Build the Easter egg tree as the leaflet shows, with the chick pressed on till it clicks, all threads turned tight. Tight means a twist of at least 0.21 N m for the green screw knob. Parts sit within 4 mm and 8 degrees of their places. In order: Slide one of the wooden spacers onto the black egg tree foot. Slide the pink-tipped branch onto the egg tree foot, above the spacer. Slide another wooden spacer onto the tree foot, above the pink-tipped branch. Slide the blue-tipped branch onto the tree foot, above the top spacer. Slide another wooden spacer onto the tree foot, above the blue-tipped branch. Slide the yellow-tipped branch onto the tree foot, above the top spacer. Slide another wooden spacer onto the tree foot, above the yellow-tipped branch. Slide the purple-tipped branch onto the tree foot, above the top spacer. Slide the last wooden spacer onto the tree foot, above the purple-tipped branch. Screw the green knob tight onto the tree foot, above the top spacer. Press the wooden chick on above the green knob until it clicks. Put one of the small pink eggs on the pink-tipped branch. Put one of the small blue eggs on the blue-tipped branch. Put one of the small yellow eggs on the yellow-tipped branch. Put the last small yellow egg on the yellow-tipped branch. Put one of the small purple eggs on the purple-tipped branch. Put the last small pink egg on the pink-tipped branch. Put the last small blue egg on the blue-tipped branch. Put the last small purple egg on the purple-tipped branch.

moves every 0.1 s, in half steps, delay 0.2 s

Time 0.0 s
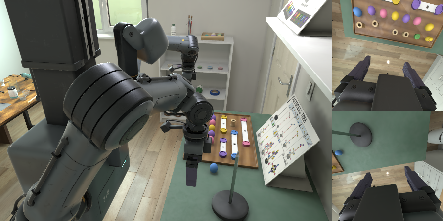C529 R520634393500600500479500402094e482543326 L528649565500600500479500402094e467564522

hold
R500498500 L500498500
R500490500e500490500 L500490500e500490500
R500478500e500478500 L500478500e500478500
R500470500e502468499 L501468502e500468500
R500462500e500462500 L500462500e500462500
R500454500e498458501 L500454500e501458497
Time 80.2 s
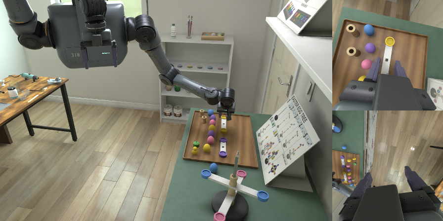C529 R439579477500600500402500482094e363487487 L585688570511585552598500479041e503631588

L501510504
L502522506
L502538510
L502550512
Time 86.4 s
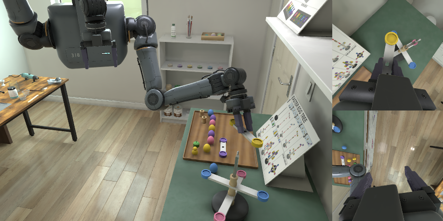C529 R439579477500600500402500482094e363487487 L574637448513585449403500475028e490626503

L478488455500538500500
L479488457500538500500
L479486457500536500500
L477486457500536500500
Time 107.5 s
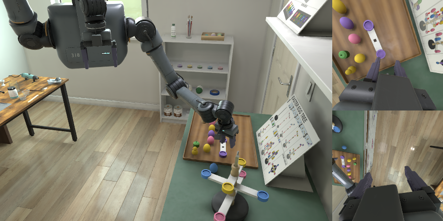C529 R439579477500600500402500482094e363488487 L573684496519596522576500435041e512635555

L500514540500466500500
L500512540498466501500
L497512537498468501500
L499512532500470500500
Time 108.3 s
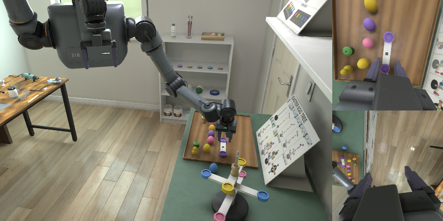C529 R439579477500600500402500482094e363487487 L572689512507596527597500476041e511636560

hold
L500500500500498500500
hold
hold
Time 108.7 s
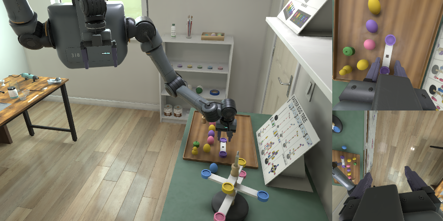C529 R439579477500600500402500482094e363487487 L572689513506596527598500479041e511636560

L501510502
L502524506
L502538510
L504548511
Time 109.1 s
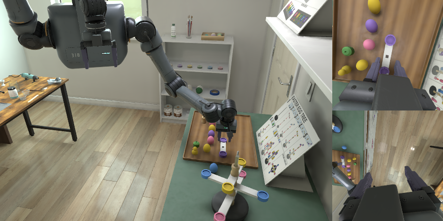C529 R439579477500600500402500482094e363487487 L573692514506596527598500479041e510636559

L502550510
L500544506
L501530504
L501518504
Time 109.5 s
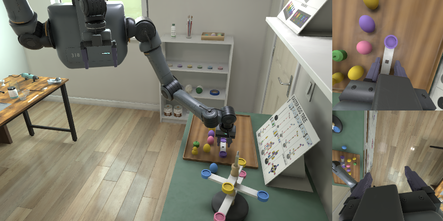C529 R439579477500600500402500482094e363487487 L573702516506596527598500480041e505639555

L501508502500500500500
hold
hold
L500500500500500500472
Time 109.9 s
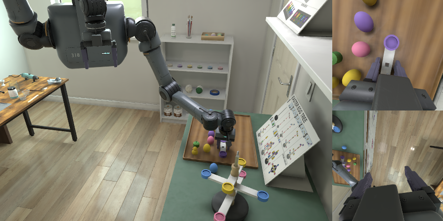C529 R439579477500600500402500482094e363487487 L573705516506596527598500479041e504639553

hold
hold
hold
hold
hold
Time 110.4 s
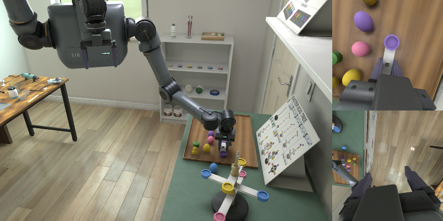C529 R439579477500600500402500482094e363487487 L573705516505596527598500479028e504639553

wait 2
L500490500
L500476500
L501460497500502500500
L501448491500506500500
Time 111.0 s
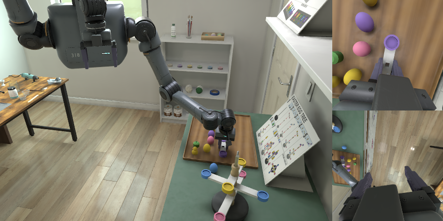C529 R439579477500600500402500482094e363487487 L573702516506596527598500479028e505639555

L502448476500512500500
L500454461501520502500
L499464447501530502500
L499470436500536500500
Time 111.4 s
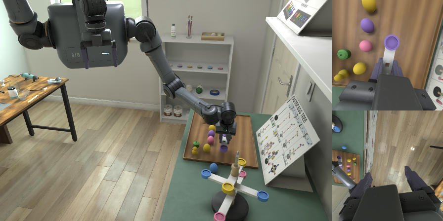C529 R439579477500600500402500482094e363488487 L573691511508596526595500470028e510636558

L500472432500536500500
L500472434500536500500
L499472436498536501500
L497472437498538501500
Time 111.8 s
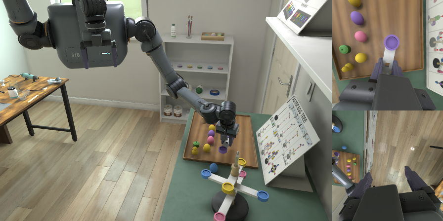C529 R439579477500600500402500482094e363487487 L573685497515596524583500445028e513635553

L498470439500538500500
L499468441500536500500
L498466443500536500500
L496466444500538500500
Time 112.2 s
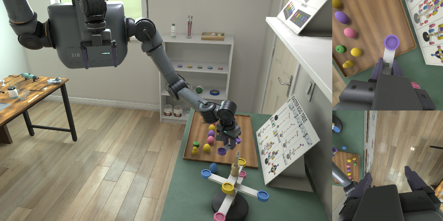C529 R439579477500600500402500482094e363487487 L573678483521596518564501423028e515634547

L498464443498538501500
L498462443498536501500
L498458443499536498500
L497454441499536498500
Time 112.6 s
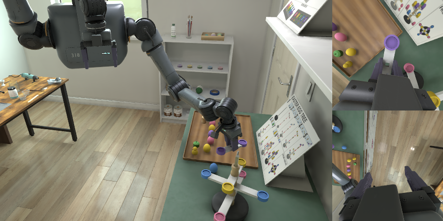C529 R439579477500600500402500482094e363487487 L572670470525596511540500408028e515633540

L498450439500536500500
L499446436501538502500
L497444437500538500500
L495444436498536501500
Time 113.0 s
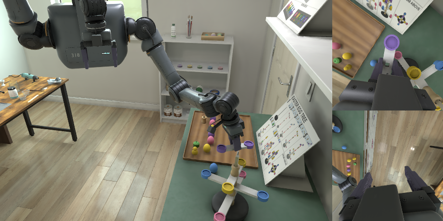C529 R439579477500600500402500482094e363487487 L572659457527596504512500401028e516630531

L490444433498536501500
L486442430500538500500
L482444430500538500500
L479444429500536500500
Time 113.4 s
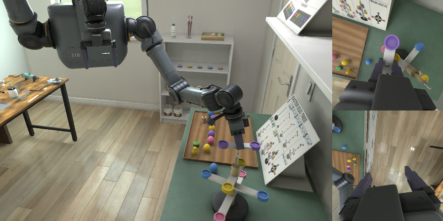C529 R439579477500600500402500482094e363487487 L569646442527596495483500401028e516625519

L476450432500534500500
L477458438500532500500
L479472450498526501500
L486482463497518499500
